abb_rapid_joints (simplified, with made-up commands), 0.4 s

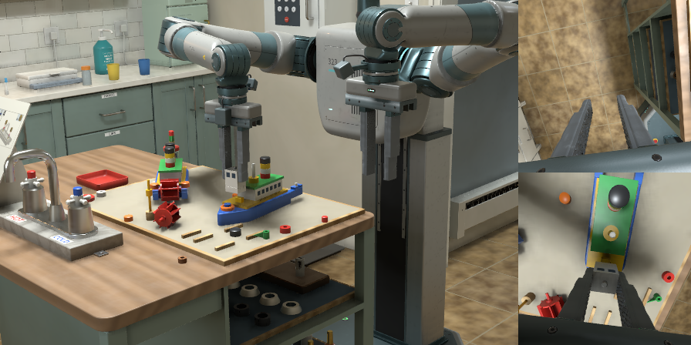R joints 103 6 -97 84 103 -85 68, 603 71 117, 1 0 -100, -16 99 0, 35. L joints 128 56 -124 80 -70 92 17, 624 500 210, 0 0 -100, -4 -100 0, 40. Torso joints 627. Base. Camera 1738 1391 611, -65 -71 -27, -73 68 -3
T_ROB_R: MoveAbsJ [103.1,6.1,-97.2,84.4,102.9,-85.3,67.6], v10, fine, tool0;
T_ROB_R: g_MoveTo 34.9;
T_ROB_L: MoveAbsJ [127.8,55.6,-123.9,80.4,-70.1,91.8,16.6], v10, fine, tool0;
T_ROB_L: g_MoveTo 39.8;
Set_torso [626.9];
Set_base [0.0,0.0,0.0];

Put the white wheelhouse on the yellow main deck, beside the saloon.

T_ROB_R: MoveAbsJ [102.7,6.5,-97.4,86.4,102.3,-84.7,69.0], v30, fine, tool0;
T_ROB_R: g_MoveTo 25.1;
Set_base [-0.1,0.0,0.0];
